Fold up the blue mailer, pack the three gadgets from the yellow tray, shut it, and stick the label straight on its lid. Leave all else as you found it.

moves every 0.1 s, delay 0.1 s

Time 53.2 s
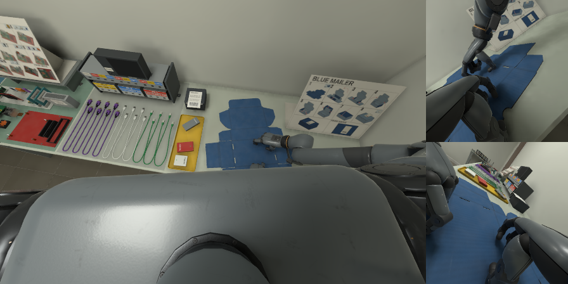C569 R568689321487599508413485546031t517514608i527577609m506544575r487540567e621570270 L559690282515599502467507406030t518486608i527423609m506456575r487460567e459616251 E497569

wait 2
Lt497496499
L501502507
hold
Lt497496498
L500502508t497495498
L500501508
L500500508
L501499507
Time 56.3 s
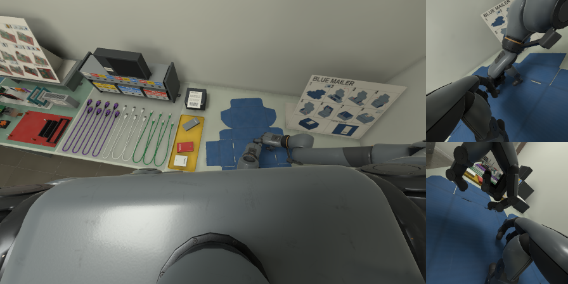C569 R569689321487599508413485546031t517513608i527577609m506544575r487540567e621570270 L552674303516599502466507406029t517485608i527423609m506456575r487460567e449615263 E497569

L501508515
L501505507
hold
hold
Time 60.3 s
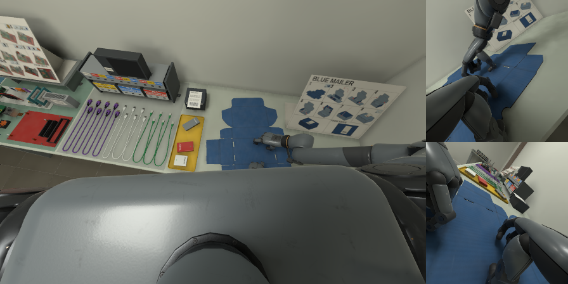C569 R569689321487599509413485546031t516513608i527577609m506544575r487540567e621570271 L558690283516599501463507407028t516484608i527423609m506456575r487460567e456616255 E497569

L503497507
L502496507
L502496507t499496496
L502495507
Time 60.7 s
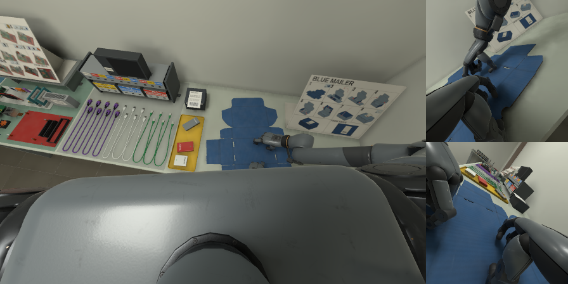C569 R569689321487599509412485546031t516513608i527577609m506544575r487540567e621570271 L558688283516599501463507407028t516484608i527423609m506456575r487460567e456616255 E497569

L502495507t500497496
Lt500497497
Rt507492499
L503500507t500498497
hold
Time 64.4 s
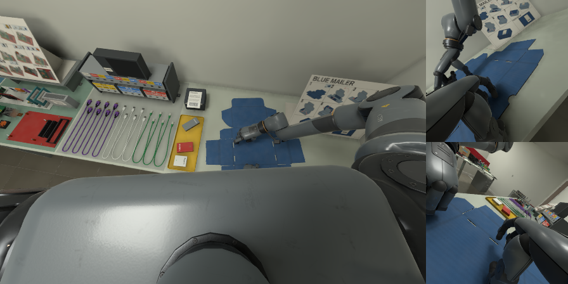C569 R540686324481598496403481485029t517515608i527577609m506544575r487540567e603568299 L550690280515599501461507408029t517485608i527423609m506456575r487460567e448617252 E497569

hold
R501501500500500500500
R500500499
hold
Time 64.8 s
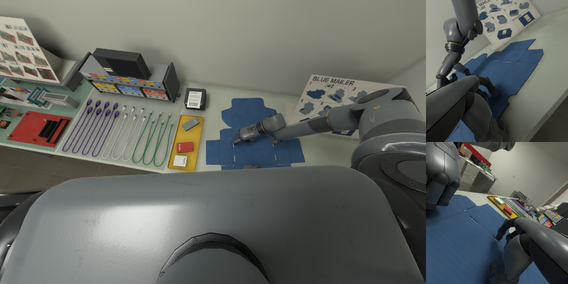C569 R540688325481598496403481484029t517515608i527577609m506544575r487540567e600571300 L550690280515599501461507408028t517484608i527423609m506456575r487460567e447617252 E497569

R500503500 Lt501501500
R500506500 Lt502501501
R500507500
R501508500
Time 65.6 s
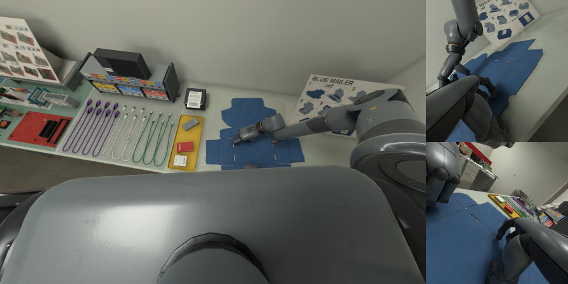C569 R540690326483598496403482484027t519517607i527577609m506544575r487540567e600572301 L550690281515599501461507408028t518484608i527423609m506456575r487460567e448617253 E497569

R500513493
R500514493t499496502
R500514493
Rt501495502 Lt500503501
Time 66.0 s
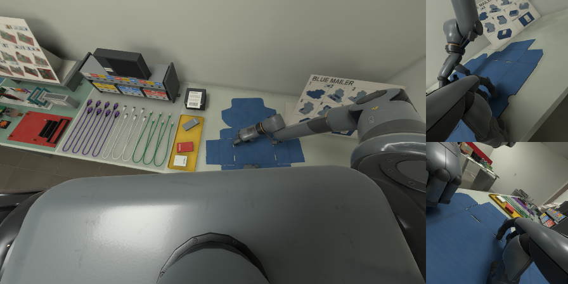C569 R540690325484599497403483484027t516517607i527577609m506544575r487540567e600571300 L550690280515599501461507408028t518484608i527423609m506456575r487460567e448617253 E497569

hold
Lt499503501
Rt503495502
hold
Rt504495502 L499503502
L499503506
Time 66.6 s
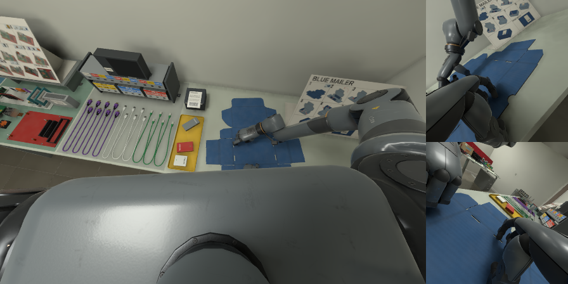C569 R540689325484599497403484484029t515516607i527577609m506544575r487540567e601571300 L550690280515599501461507408028t518484608i527423609m506456575r487460567e448617253 E497569

Rt504496502 L499503510t499503500
Rt504496502 L499503512
Rt505496502 L498503512
L499503511t498500500
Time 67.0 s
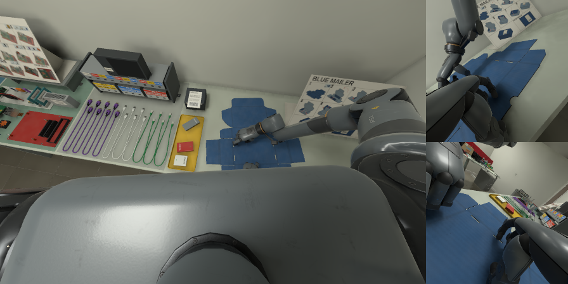C569 R540689325484599497403484484029t516515608i527577609m506544575r487540567e601571301 L550690283515599501461507408031t518487608i527423609m506456575r487460567e448617254 E497569

Rt505496502 L499503509
Rt505496502 L499504508t498497499
L499504509
Rt506496502 Lt497495498
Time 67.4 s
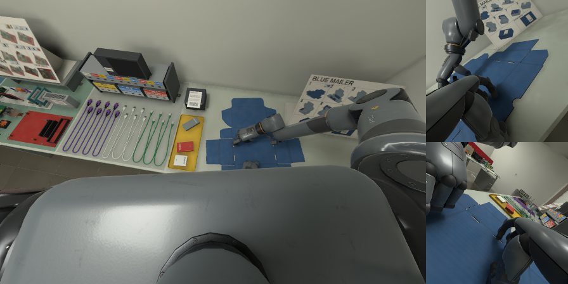C569 R540689325484599497403484483029t516515608i527577609m506544575r487540567e601571301 L550690284515599501461507408033t518489609i527423609m506456575r487460567e448617255 E497569

L499504510
Rt506497502 Lt497494498
R502516494 Lt496493498
Rt507497502
Lt496492497
hold
L498502511t496492497
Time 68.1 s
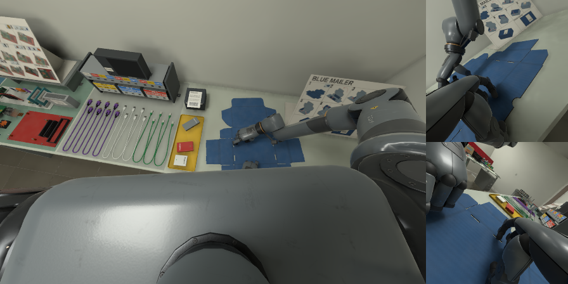C569 R540689326484599498403484483029t517515608i527577609m506544575r487540567e600572302 L550690284515599500461506408031t518487609i527423609m506456575r487460567e448617256 E497569

L498500511t496492497
L499498511
L499497512t495492496
L499495512
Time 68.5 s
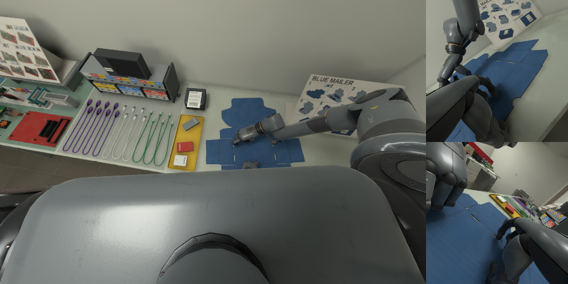C569 R540689326484599497403484483029t517516608i527577609m506544575r487540567e600571301 L550689284515599501461507408030t518486609i527423609m506456575r487460567e447617255 E497569

L499494513t495491495
L499493513
Rt507496503 L499493514t495492494
L499492514t494492494
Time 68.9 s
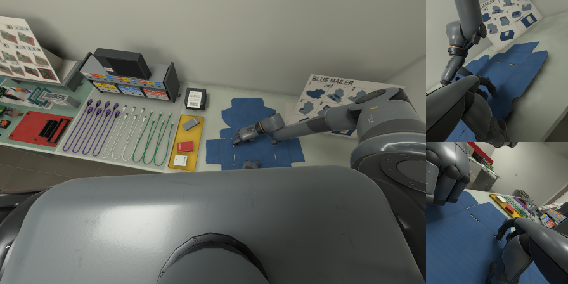C569 R540689326484599497403484483029t517515608i527577609m506544575r487540567e600572302 L550686284515599501461507408029t518485609i527423609m506456575r487460567e447617255 E497569

R501517493 L499492515
L499492516
L499491516
Rt506495503 L499491517
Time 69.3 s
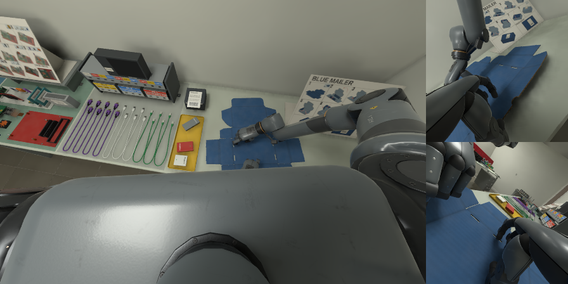C569 R540690326484599498403484483029t517515608i527577609m506544575r487540567e600572302 L550682285516599501461507408027t518483608i527423609m506456575r487460567e446617256 E497569

L499492516t495495496
L499493516t495497497
R502517493 L499494515
L499497512t496500498
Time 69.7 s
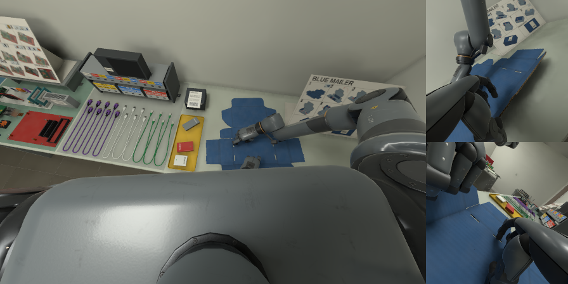C569 R540689326484599497403484483029t518515608i527577609m506544575r487540567e600571301 L550678288515599501461507408024t516480606i527423609m506456575r487460567e445616256 E497569

Lt497501499
R502516492 Lt498503500
Lt498504500
Rt505496503 Lt498504500
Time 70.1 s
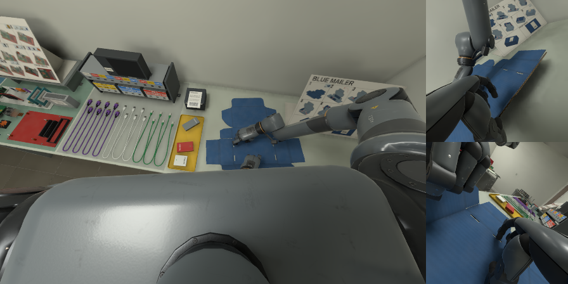C569 R540689326484599497403484483029t518515608i527577609m506544575r487540567e600571301 L550677288515599501461507408025t516481606i527423609m506456575r487460567e444616256 E497569

Lt498503500
L498502506
Rt504496503 Lt498502499
hold
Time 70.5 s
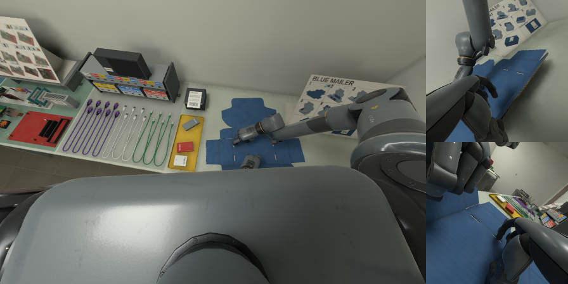C569 R540689326484599497403484483029t518515608i527577609m506544575r487540567e600571301 L550677289515599501461507408029t517485608i527423609m506456575r487460567e444616256 E497569

L498500508501500500500t498501499
L497495516503500499500
L497491523506500498500
L497492528508501497500
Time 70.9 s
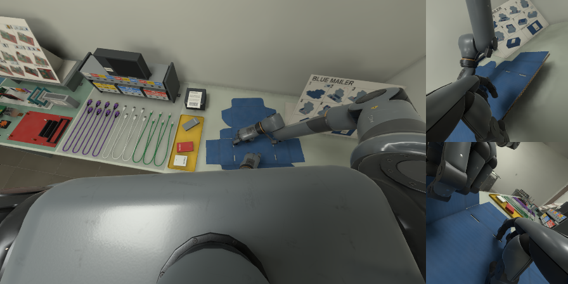C569 R540689326484599497403484483029t517515608i527577609m506544575r487540567e600571301 L550675292517598504462510408030t518486608i527423609m506456575r487460567e444616257 E497569

Rt504495504 L498496529510500496500
L499500529512500495500e496497512
L500504528513500495500t497499499
L499509526512501496500t498499499
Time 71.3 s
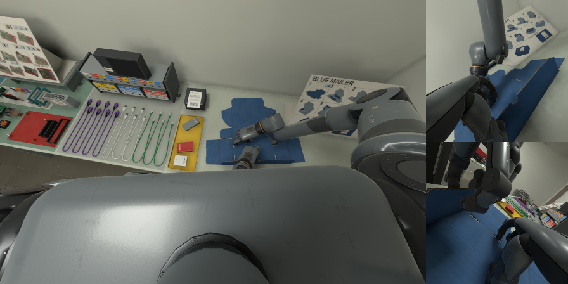C569 R540689325484599497403484483029t517515608i527577609m506544575r487540567e600571301 L549673302523595519463527411029t516485608i527423609m506456575r487460567e442615261 E497569

L500511522509501497500
L500508514504500498500
Lt500501499
Lt501501500
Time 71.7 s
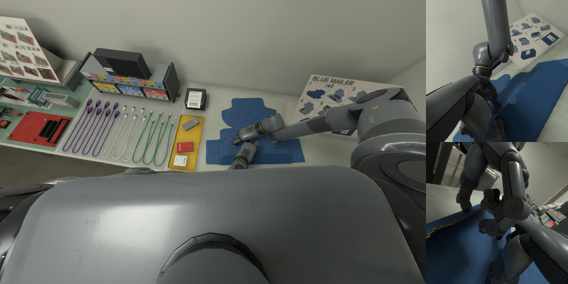C569 R540689325484599497403484483029t517515608i527577609m506544575r487540567e600571301 L549675309527592528464537415028t515484607i527423609m506456575r487460567e442614263 E497569

hold
L501502499498500502500t502502500
L502504490493499506500
L501506479491499508500
L495507470497500504500
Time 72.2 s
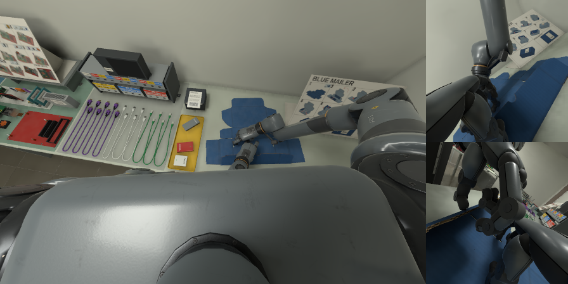C569 R540689325484599497403484483029t517515608i527577609m506544575r487540567e600571301 L549676307523594524463532413029t517485608i527423609m506456575r487460567e443615262 E497569

L484508469505500501500e485503488
Rt504494504 L472508475509500499500e475500492
L464507484509501499500e469498495
L460506492506501501500t499500500e465495498
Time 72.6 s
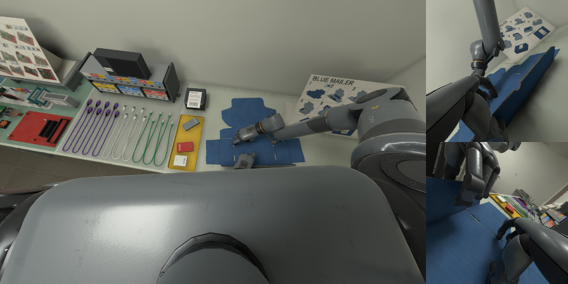C569 R540689325484599497403484483029t517515608i527577609m506544575r487540567e600571301 L542678294520594528462534414029t517485608i527423609m506456575r487460567e437616257 E497569

R503510493498501504500 L459506498503501503500t500499500
R508498493498504504500 L461505500501501504500t500499500
R515488493499510504500 L469503499501501503500t501500500
R525487495500518503500t502497502 L484501498
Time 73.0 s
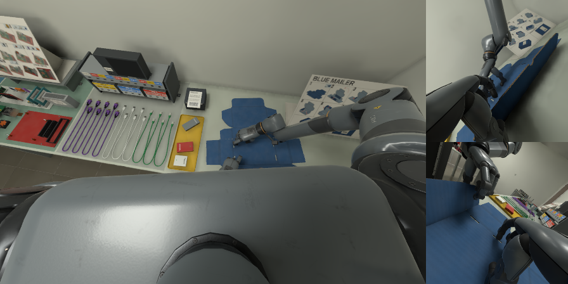C569 R541688323483599496403483485031t519513610i527577609m506544575r487540567e602570299 L525680291518593533460538417028t517484608i527423609m506456575r487460567e423613255 E497569

R532491496500522502500t497503498 Lt500501500
R534495496500524502500t496505497
R534496498501524501500
R534497498501524500500t499502498
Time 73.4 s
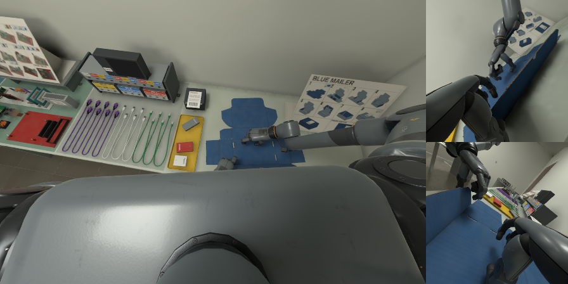C569 R552684322480598501403480515031t519513610i527577609m506544575r487540567e614567285 L520680291517593534459538417029t518485608i527423609m506456575r487460567e419612255 E497569

R532498497500523500500
R530500497500522501500t500500499 L500501500
R524505498501518500500
R513513498
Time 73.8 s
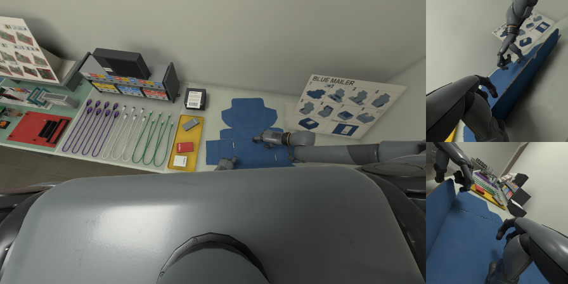C569 R566683321481598508414479547029t518515608i527577609m506544575r487540567e622566268 L520681291517593534459538417029t517485608i527423609m506456575r487460567e419612255 E497569

R503516500500503500500
R499510501
hold
hold
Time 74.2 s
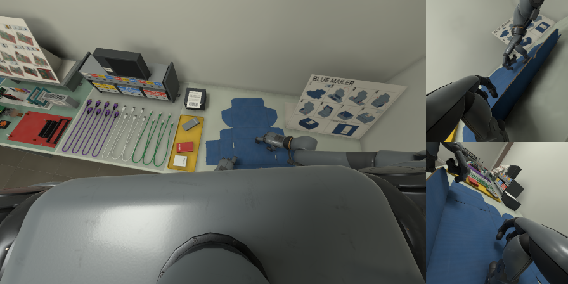C569 R569688321482598510419479555029t518515608i527577609m506544575r487540567e621570264 L520681291517593534459538417029t517485608i527423609m506456575r487460567e419612255 E497569

hold
hold
hold
L499500500
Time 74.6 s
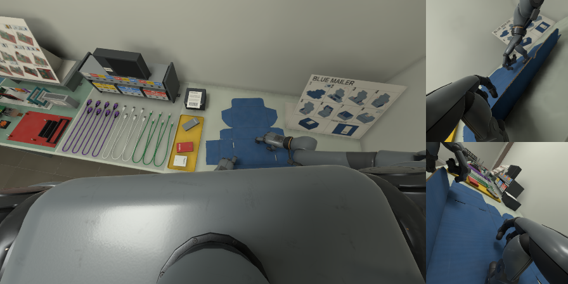C569 R569688321482598510419479555029t518515608i527577609m506544575r487540567e621570264 L520681291517593534459538417029t517485608i527423609m506456575r487460567e419612255 E497569

L498500499
hold
hold
hold
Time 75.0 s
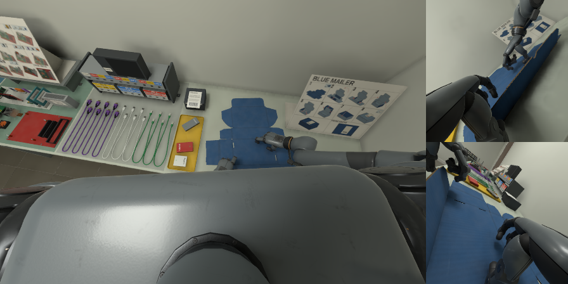C569 R569688321482598510419479555029t518515608i527577609m506544575r487540567e621570264 L520681291517593534459538417029t517485608i527423609m506456575r487460567e419612255 E497569

hold
R500503500
R500505500
R500507500
R500508500
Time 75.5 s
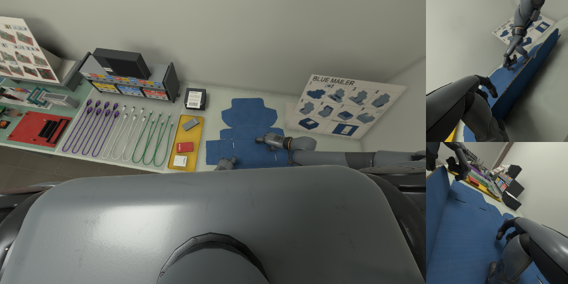C569 R569689321482598510419479555029t518515608i527577609m506544575r487540567e621571265 L520681291517593534459538417029t517485608i527423609m506456575r487460567e419612255 E497569

R500510500
R500511500
R500512500t499499501
hold
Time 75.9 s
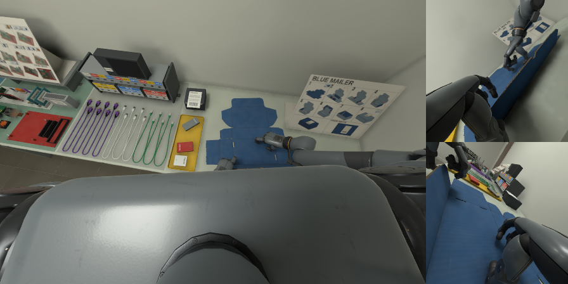C569 R570689322483598510419480555028t518516607i527577609m506544575r487540567e621572266 L520681291517593534459538417029t517485608i527423609m506456575r487460567e419612256 E497569

R499511500t498498501
Rt498497501
L501500503
R499513500 L502495513500502501500
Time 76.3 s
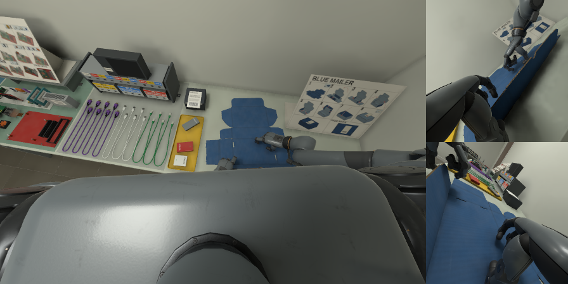C569 R570689322484598509418481555028t518516607i527577609m506544575r487540567e621571266 L520681291517593534459538417029t517485608i527423609m506456575r487460567e419612256 E497569

L503488525499505501500e494493518
Rt498497502 L508488532495510503500e494490528
L514491534491515505500e498488535
R500514501 L522494529489518507500t500499500e507487541
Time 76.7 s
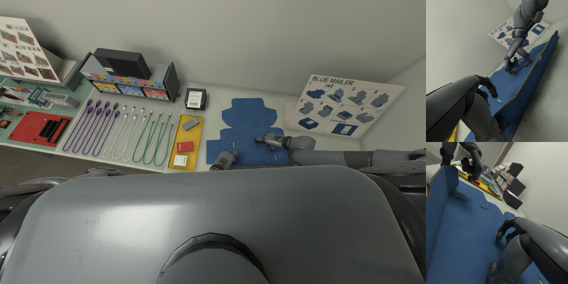C569 R570689322484598509418482555028t517516607i527577609m506544575r487540567e621572267 L522677301517594528449533421029t517485608i527423609m506456575r487460567e418609263 E497569

Rt498497502 L529497522489519509500e518486546
R500514500 L535500511489518510500e528486544
Rt498496502 L537502501490516510500e535487539
L535506492491514510500
